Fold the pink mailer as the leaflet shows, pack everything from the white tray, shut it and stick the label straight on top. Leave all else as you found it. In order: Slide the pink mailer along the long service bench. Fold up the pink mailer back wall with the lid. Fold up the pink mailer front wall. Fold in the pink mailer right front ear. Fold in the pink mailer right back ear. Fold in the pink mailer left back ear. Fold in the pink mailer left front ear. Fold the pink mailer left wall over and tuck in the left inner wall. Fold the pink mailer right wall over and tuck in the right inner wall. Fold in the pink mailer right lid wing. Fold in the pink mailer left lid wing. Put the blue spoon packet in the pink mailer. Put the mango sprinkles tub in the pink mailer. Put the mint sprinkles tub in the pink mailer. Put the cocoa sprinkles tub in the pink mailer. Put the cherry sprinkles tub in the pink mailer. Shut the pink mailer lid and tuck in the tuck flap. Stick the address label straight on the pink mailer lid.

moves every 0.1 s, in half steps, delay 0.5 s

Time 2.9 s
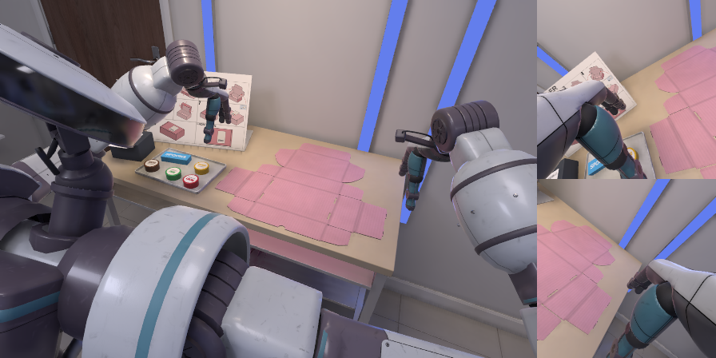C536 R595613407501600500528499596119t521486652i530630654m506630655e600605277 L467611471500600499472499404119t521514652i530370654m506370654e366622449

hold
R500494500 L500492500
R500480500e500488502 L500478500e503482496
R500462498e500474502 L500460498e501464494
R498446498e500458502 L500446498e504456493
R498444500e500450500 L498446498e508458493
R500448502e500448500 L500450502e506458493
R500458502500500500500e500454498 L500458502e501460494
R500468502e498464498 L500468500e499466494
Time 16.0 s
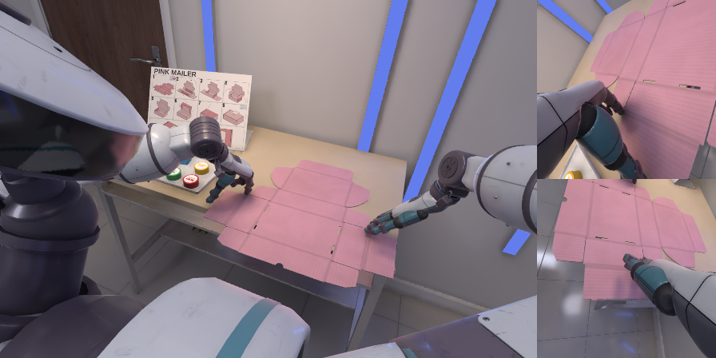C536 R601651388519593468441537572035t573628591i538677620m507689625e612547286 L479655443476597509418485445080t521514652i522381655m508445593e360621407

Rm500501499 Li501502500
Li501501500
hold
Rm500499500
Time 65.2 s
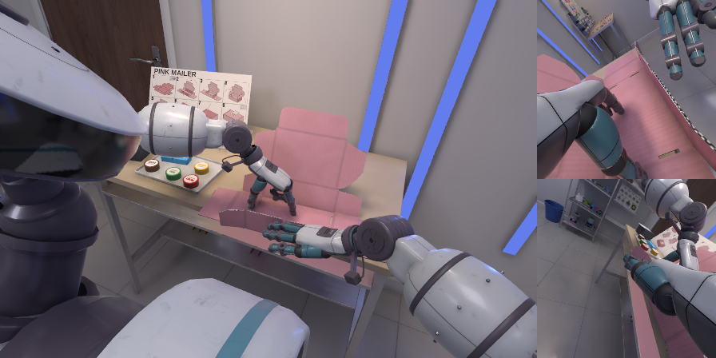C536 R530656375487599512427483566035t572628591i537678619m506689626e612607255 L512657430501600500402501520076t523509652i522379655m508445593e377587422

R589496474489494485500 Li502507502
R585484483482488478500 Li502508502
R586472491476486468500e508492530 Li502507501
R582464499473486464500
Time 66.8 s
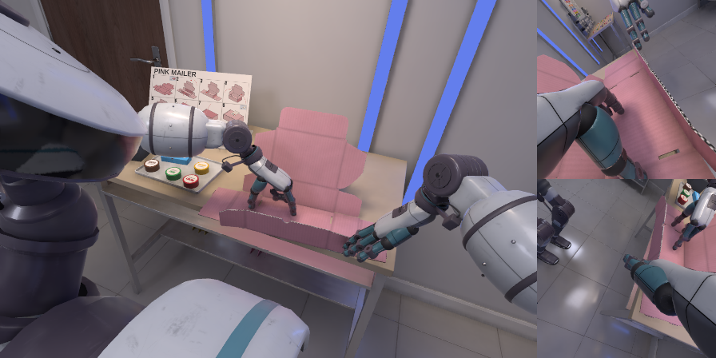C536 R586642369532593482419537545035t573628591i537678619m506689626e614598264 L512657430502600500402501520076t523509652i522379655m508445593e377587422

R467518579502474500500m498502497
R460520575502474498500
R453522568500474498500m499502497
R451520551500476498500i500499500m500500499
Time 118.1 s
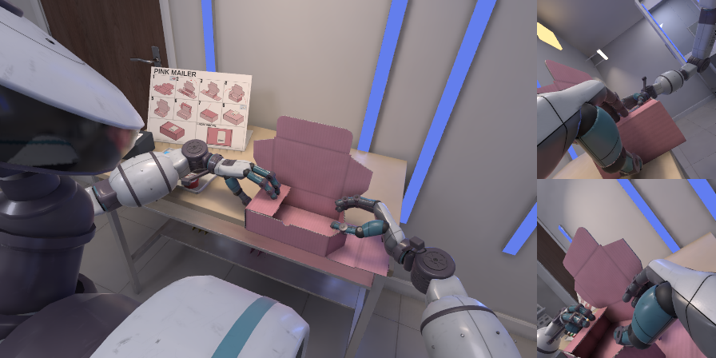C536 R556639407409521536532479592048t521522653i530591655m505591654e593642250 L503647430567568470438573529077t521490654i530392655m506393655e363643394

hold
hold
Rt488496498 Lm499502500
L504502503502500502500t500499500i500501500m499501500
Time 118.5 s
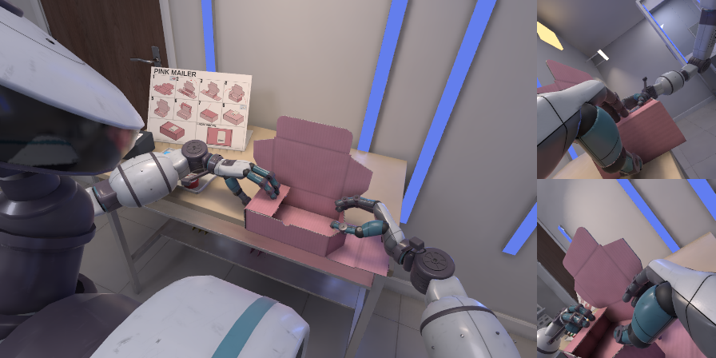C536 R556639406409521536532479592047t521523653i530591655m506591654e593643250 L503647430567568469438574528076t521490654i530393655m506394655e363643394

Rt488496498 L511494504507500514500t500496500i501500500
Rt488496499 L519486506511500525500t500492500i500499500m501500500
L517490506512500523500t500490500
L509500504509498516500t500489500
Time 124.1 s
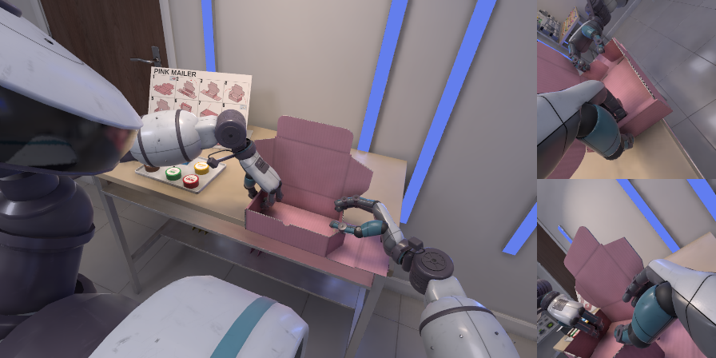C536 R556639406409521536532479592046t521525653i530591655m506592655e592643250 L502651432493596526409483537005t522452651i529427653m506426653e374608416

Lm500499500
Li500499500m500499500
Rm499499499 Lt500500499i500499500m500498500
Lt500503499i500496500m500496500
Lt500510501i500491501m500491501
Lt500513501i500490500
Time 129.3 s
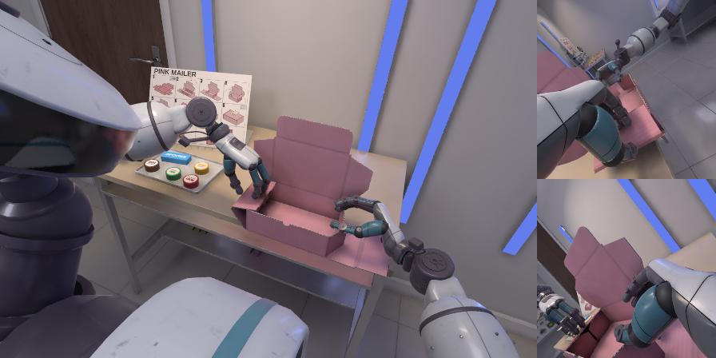C536 R556639406409521536532478592046t522525653i530591655m506592655e592643250 L493638428515599493410516541037t521471653i530415654m505412654e359611411

L497510514493500486500
Rm499501499 L497516516487500475500
L495522515483500464500
L496528509479500455500e481572455
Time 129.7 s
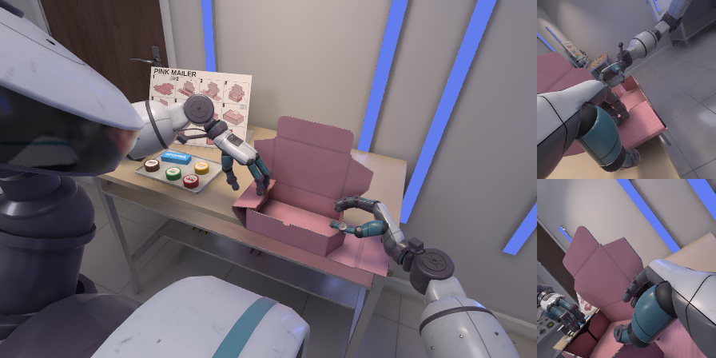C536 R556639407409521536532478592046t522524653i530591655m506590655e592643250 L492637431519598491411521541060t521481653i530398655m505403654e359611410

L499528506478500450500e490582449
Rm499501501 L502528502478500450500e503588447
L506526501479500455500m501500500e516586450
L513528499481500461500e527576457
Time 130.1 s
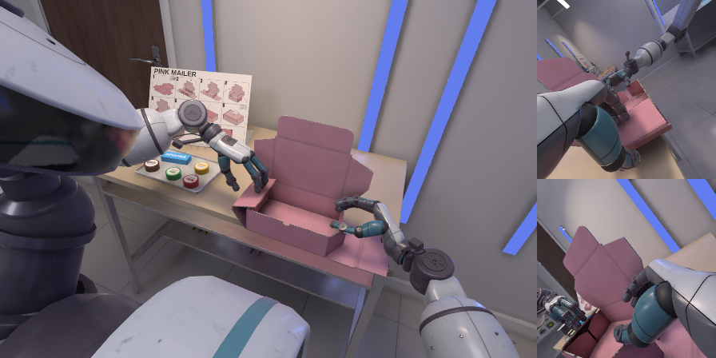C536 R556639407409521536532478592046t522524653i530591655m506591654e592643250 L492639433533593485415537539059t521481653i530402655m505403654e356617407

L521530496484500468500
Rm498500500 L526522493490500480500
L526510491
L526496491504500509500
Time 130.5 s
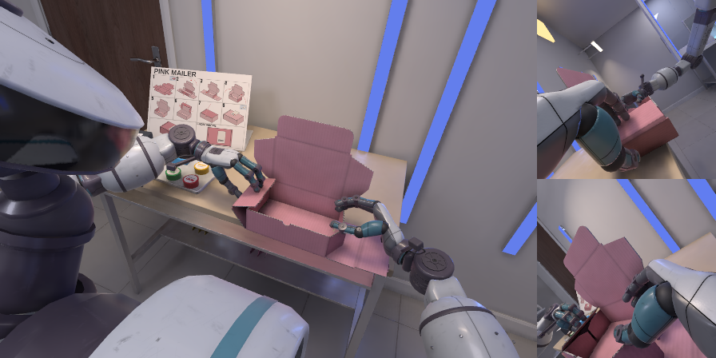C536 R556639407409521536532478592046t522524653i530591655m506591654e592643250 L492643434563572472434569530059t521481653i530402655m505403654e354633397

Rm499500500 L526492491511500525500
L524490491514500531500e489440545
L522492492515500534500
L520494494514500530500
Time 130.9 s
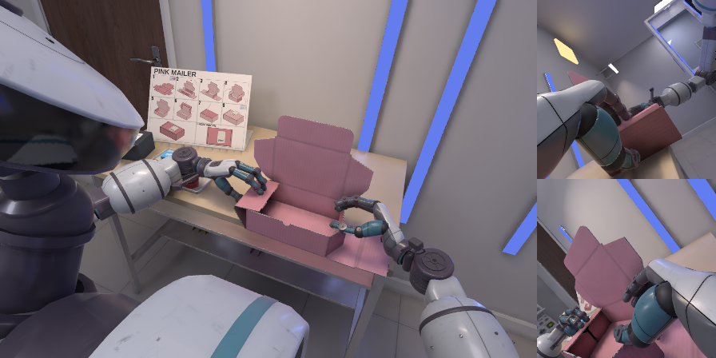C536 R556639407409521536532478592047t522524653i530591655m506592655e592643250 L496646433576555466450583523059t521481653i530402655m506403654e360647389

L517496495513500525500
L511500498507498518500t501498500
Rt489496499 L506500499
Lt501497500
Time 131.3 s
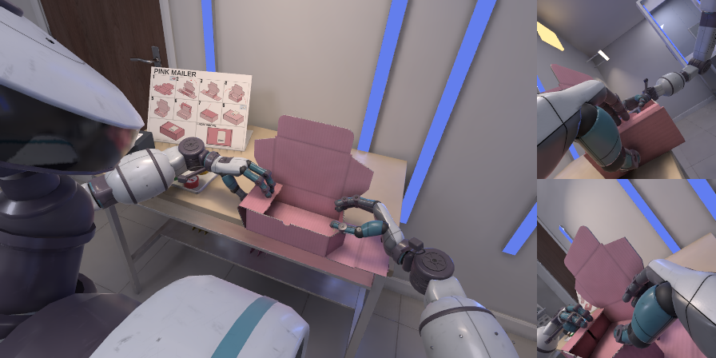C536 R556639407409521536532478592047t522524653i530591655m506592655e592643250 L501645430565570471436571529059t521482653i530402655m506403654e360640395

Rm499499500
L502502502502500500500t500498500i500501500
L508502500509500506500t500499500i500504500m500504500
L517506497518500512500i500508500m500507500
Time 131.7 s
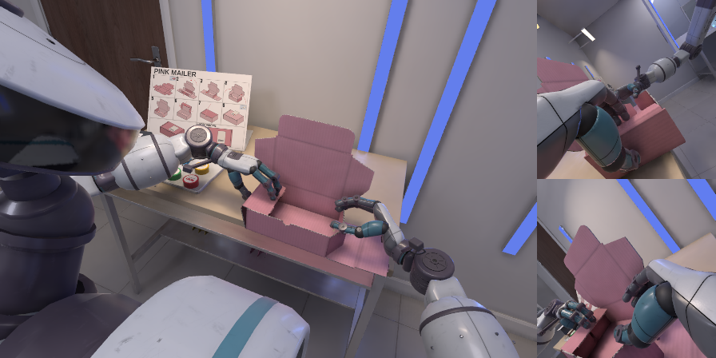C536 R556639407409521536532478592047t522524653i530591655m506592655e592643250 L503645429552582476425557534060t521483653i530402655m506403654e361631402

L519510496527500520500t500498500i500501500m500502500e505458526
L513516495530498525500t500490499i500500499e503450527
L509514496524496521500i500499500
R498518502502498500500 L504512499517496516500t499489499i500502500
L504512501514498513500t499491500
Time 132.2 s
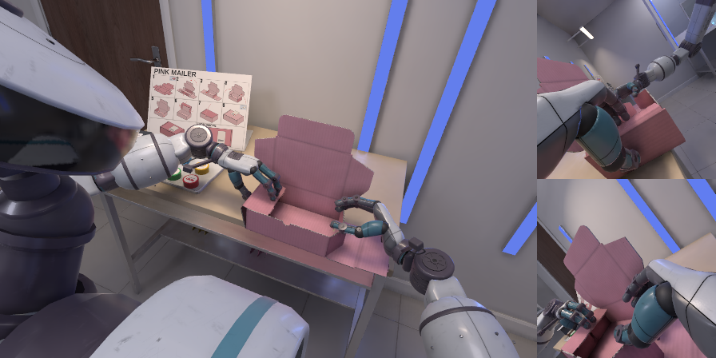C536 R556639407409521536532478592047t522524653i530591655m506591655e592643250 L504645429551583479424555535059t521483653i530403655m506403654e361630402

Rt489496499 L504510501512498513500t499493500
L504512501510498512500t499495500
L504512503510498510500
Rm500500499 L504512503509498508500
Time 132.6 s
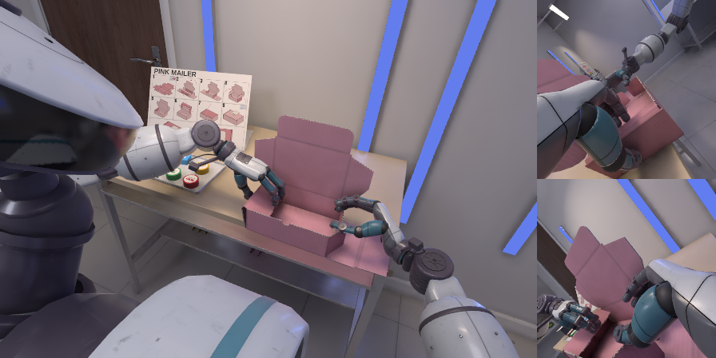C536 R556639407409521537532478592046t522524653i530591655m506591655e592643250 L505647429538592496417536543057t522483653i530406654m506406654e361621407

hold
Li500502500
hold
Rm500500501
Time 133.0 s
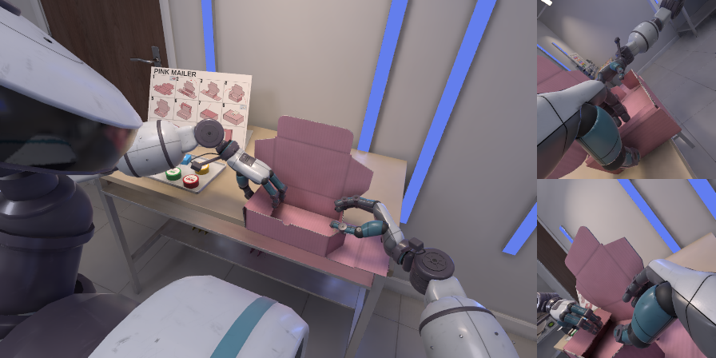C536 R556639406409521536532478592046t522525653i530591655m505591655e592643250 L505648429530595504414525544053t522479653i530407654m506406654e362617409

L501510504496502499500
Rt489496499 L501508504493502494500
L501508504496500497500
Rm499500500 L502510502503498505500
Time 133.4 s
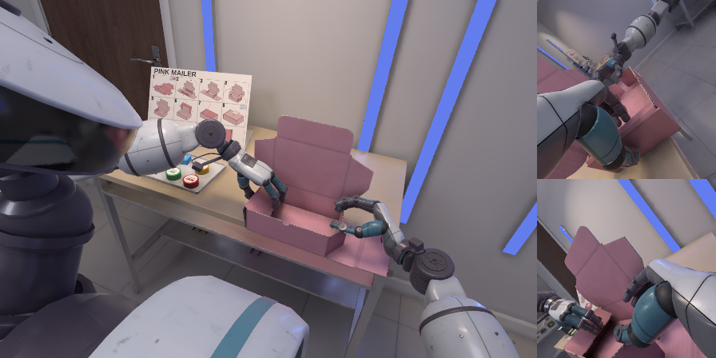C536 R556639406409521536532478592046t522525653i530591655m506591654e592643250 L505648428528596508413522544052t522479653i530407654m506406654e363616410

L504512503510498510500
L504514503512498513500e506478511
Rm499499500 L501516504509498514500
L501516504509496514500
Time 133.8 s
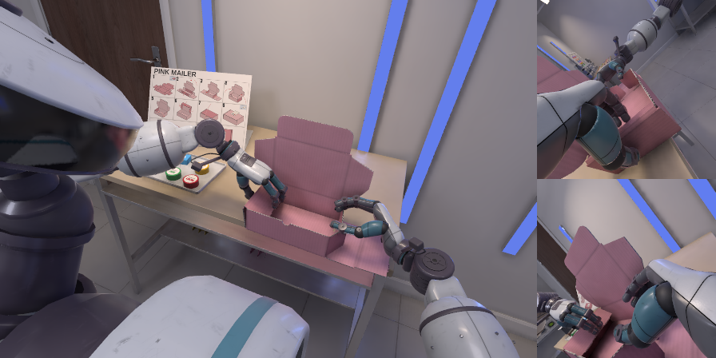C536 R556639406409521536532479592046t522525653i530591655m506592655e592643250 L505648429531595504414526544052t522479653i530406654m506406654e362617409

L501516504507496514500
Rt488496499 L501514506507496514500
L501514506505496513500
L499512506505498513500t500496499i500504500m500504500
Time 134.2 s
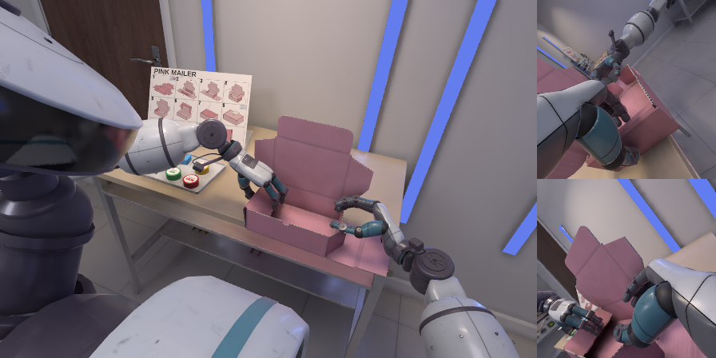C536 R556639406409521536531478592046t522525653i530591655m506592655e592643250 L505649429525596511412518544051t521477653i530407654m506406654e363615410

Rm499499499 L499510506506498511500
L501510504506496511500i500504500
L501510504506496511500t500498500i500504500m500502500
Rt488497499 L501510504504498511500t500498500i500504500
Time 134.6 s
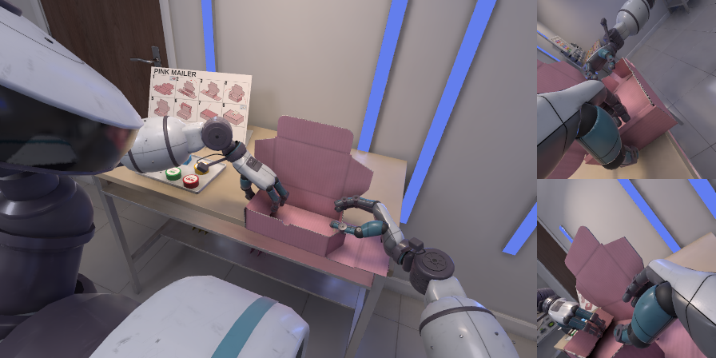C536 R556639406409521536531478592046t522525653i530591655m506592655e592643250 L505651429515597516410507542049t521476653i530407654m506406654e365612412

L499508506504498511500t500498500m500502500
Lt500497500i500503500m500502500
Rm499500500 Li500503500
R502502502500500500500 L502502502t500498500i500504500m500502500
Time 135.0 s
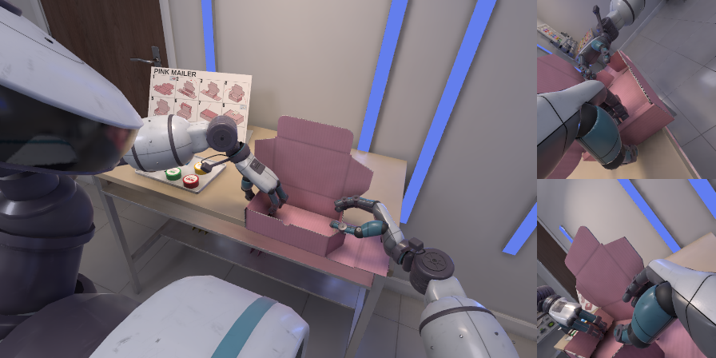C536 R556639406409521536532478592045t522525653i530591655m506591654e592643250 L504652429507598520409498541042t521472652i530410654m506409654e368610414

Rm499500501 Lt500498500m500502500
Lt500498500i500504499m500502500
Lt500497500m500502500
Rt494499500m500499500 Li499504500m500502500
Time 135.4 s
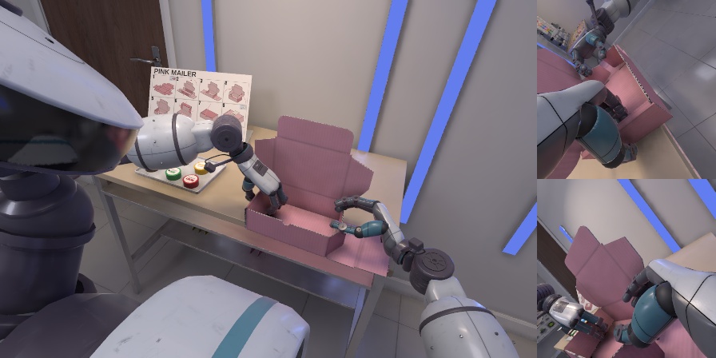C536 R556639406409521536532478592045t522525653i530591655m506591654e592643250 L504653430501597523409492540037t522469652i530413654m506412654e371608415

Li499503500
Rt495500500 Lt500498500i500504500m499502500
Rm501499500 L500506502502498502500t500498500i500504499m499502500
Rt496500499 L498508502501498504500t500498500i500504499m500502500
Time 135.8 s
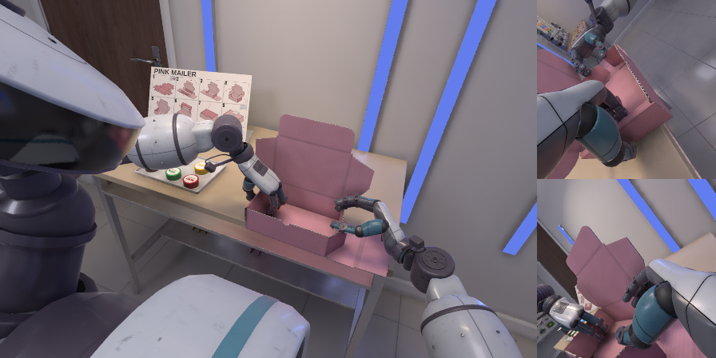C536 R556639406409522536532479592047t518524653i530591655m505592655e593642250 L504653430501597523409492540032t522467652i530415654m506414654e371608415

Rt497500499m501499499 L498508502503498507500t500498500i500504499m500502500
L497506504502498509500t500498500m500502500
Rt497500500 L500504502504498509500t500497500i500504500m500502500
L500502502503498507500t500496499i500505499m500502499
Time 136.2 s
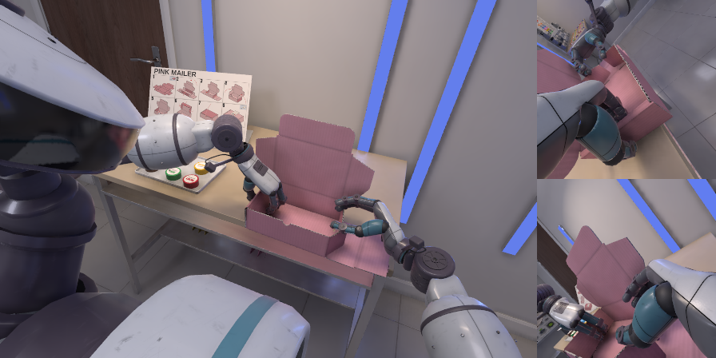C536 R556639406409521536532479592047t518524654i530591655m505591655e593642250 L504653430501597523408491539028t522465652i530417655m506416654e371608415

Lt500495499i500506499m500503499
Rt497499500 L498504502502500502500t500495499i500506499m500503500
R500506502 Lt500495499
Lt500494499i500506499m500503500
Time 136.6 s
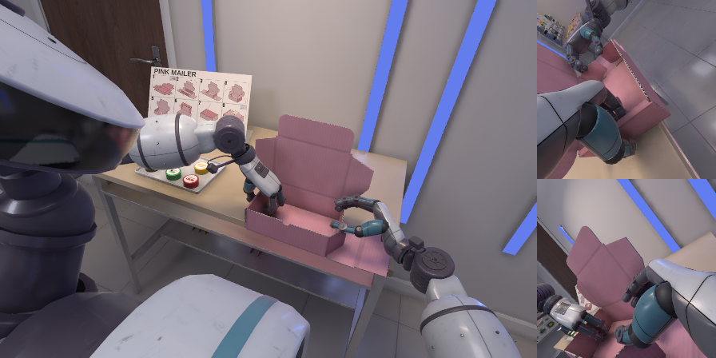C536 R556639406409521536532479592046t520525653i530591655m506591654e593642250 L503655431495597524408486538023t522462652i530419654m506419654e372608416

Rt497500500 Lt500493498i500506498m500503499
Rm499501501 Lt500492498i500507498m500503499
Rt498500500 L502500500t501491497i499506498m500503499
Rt498499499 Lt501491498i499506499
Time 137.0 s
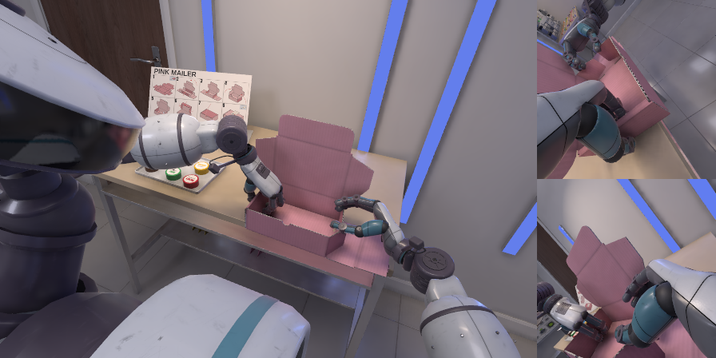C536 R556639407409521536532479592046t520524653i530591655m506591654e593642250 L503655431493596526409483537015t522458652i530423654m506422654e373607416

Rt498499499 Lt501490497m500502500
Lt501490497i500506499m500502500
Lt501488497i500507498m500503500
Rm499499499 L502500498505500497500t501486496i500508497m500504499
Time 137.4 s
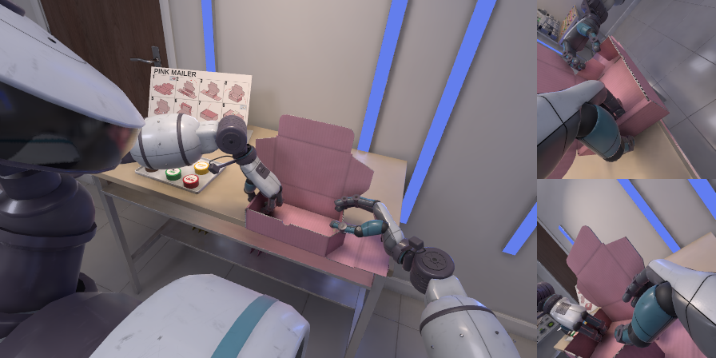C536 R556639407409521536532479592046t521525654i530591655m506591655e592643250 L502655431493596526409483537009t522456651i530427653m506425653e373607416

Rt498498500 L501500496516500493500t502485495i500509497
L498500491527502489500t502483495i500510497m500505499
L498500489531502486500t502483494m501505498
R500494500 L498498491532502484500t502481493i500511496m501506497
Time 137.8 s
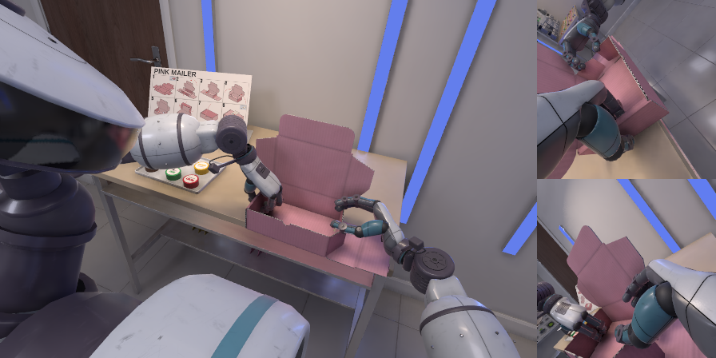C536 R556639407409521536532478592046t521525653i530591655m506592655e592643250 L502655431493596526409483537006t522455651i529429653m506427653e373607416

R503468496 L498498491532502484500t503479492i499512495m501507497
R499448494501496494500t500499501m500500501 L497500493527502487500i499513495
R486452491507484477500t502501501m501500501 L499500496516500493500t503478492
R469466490512474462500t502501500e526466530
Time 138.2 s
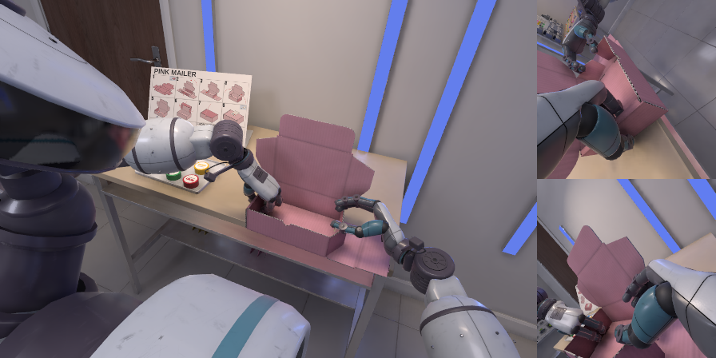C536 R556639407409521536532478592046t521525653i530591655m505591654e592643250 L502655430498592539408483535005t522454652i530430654m505428654e370608415

R467472493513470456500m501500500e525466536 Le500494502
R468474495513470456500e522468543
R465478501513470456500e518472553
R465482509513470456500e516476562
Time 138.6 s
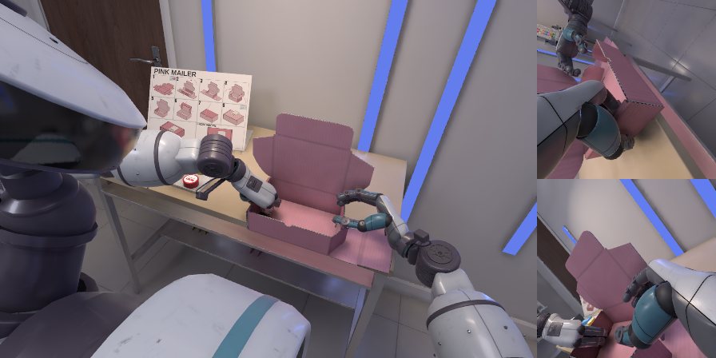C536 R556632405409525534528476593047t520523653i530591655m505591655e595639250 L502654429507582556407486533004t521455652i529430653m506430653e363611412

R467486520513470456500e511480574
R468492528513470456500e506482581
R467496532513470456500e502482586 Lt504477491
R466496534513470456500e498480587
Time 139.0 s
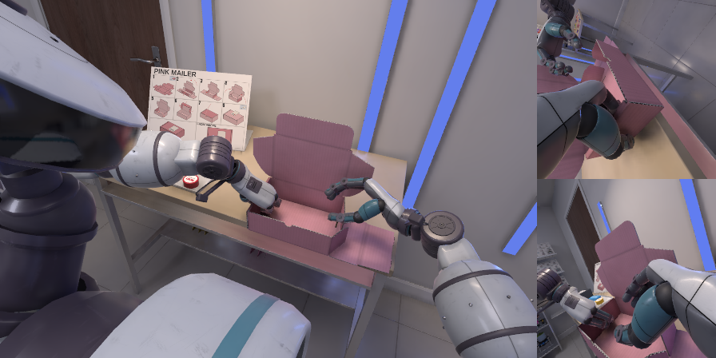C536 R549627403416550519498463593046t521525653i530591655m506591655e600632257 L502654430507582557406486532004t521454652i529430653m506430653e363610412

R466496534513470456500e496478587
R466494536515470456500e494474587
R462498533513470456500
R458496536513472456500
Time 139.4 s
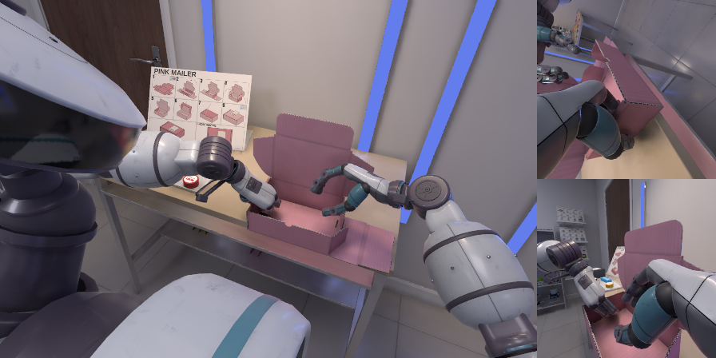C536 R542626407433574508466459585046t521524653i530591655m506591655e602628272 L502654430507582557406486532004t522454652i529430653m506430653e363610412

R453498541513472456500
R445502546512472460500
R436510554511476466500
R427522556510482473500
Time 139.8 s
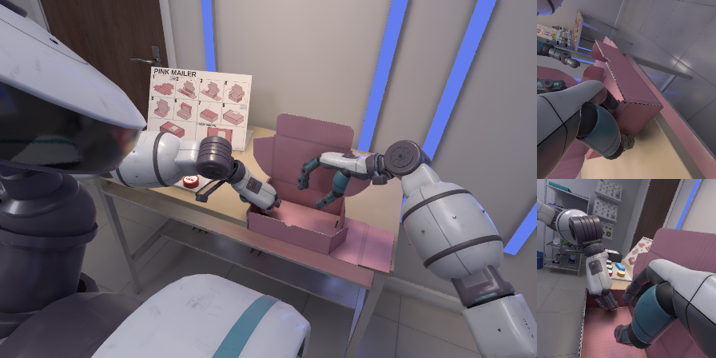C536 R536626414459591505436467569046t521524653i530591655m506591655e601624290 L502654430507582557406486532004t522454652i529430653m506430653e363611412

R424530550506488483500e459498569
R435530538504494491500e467502548
R465518519
hold
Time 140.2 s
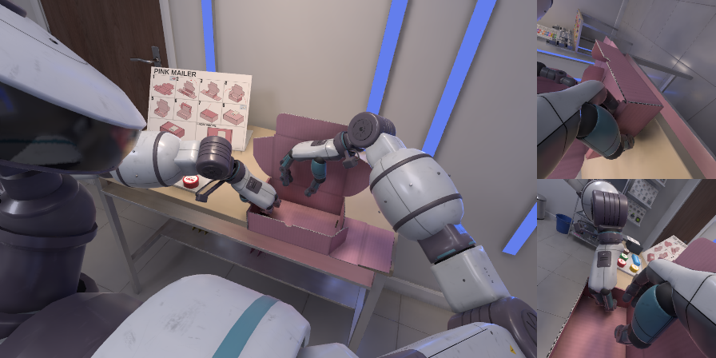C536 R527627424487599508416485552046t521524653i530591655m506591655e597618310 L502654429507582557406486532004t522454652i529430653m506430653e363611412

hold
hold
hold
R500510500e502512500 Le500508502
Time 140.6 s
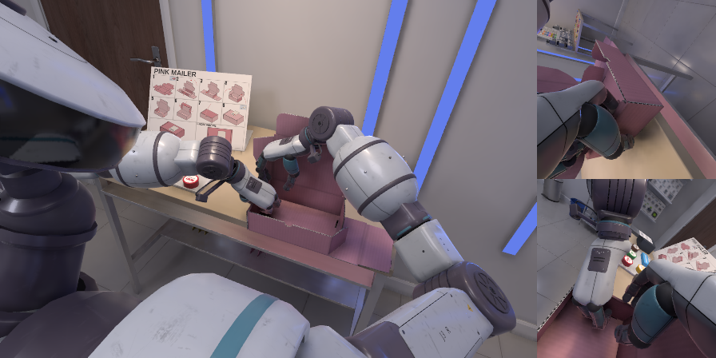C536 R513633434499599511410494544046t521524653i530591655m506591655e588617325 L502654430507582557406486532004t522454652i529430653m506430653e363610412

R500518500
R500520500
R502512500 L500500502t505477492i500512496m500507497
R500516498
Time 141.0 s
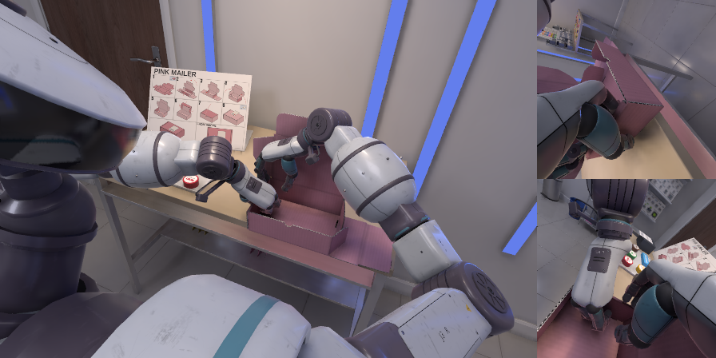C536 R513633434498599511411493544046t521524653i530591655m506591655e588617326 L502654429507582557406486532004t522454652i529430653m506430653e363611412

R500518498 L500500500
Rm500501500
R502512498498500498500
Rm499502500
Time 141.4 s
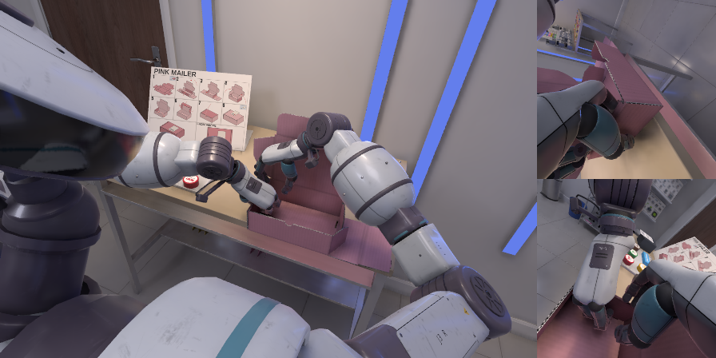C536 R513636434498599512411493544046t521524653i530591655m506590654e588620325 L502654430507582556406486532004t522454652i530430653m506430653e363612412

Ri501498499
hold
R500516500i501497500m500503501
R500522498i501496500
R502526498
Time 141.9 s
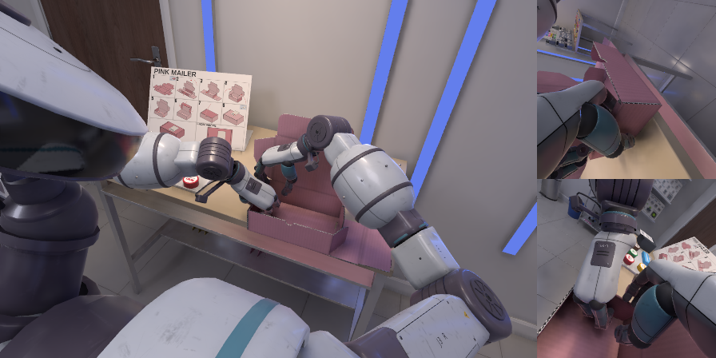C536 R513637434498599512411492545047t521524653i529593655m506590654e588621325 L502655429507582557406486533004t523454653i530429654m506430654e363612412

R502530498m500504502
Ri501496500
R502530498i500495500
Rm500505502
hold
Ri501495501m500505503
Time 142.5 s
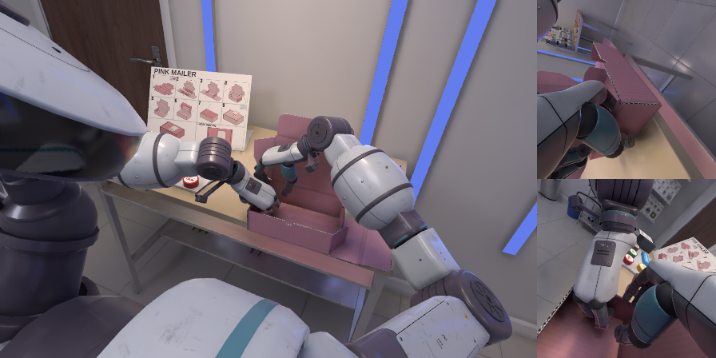C536 R513637434497599513411491545046t521524653i530593654m506590653e588621324 L502654429507582557406486533004t523454653i530429654m506430654e363612412

Ri501494501m501506503
Lt502483494i499510497m500506497
Lt501494498i500503499m500502499
Rm500506502 Lt500501500i500499500m500499500
Ri500493499m500507502
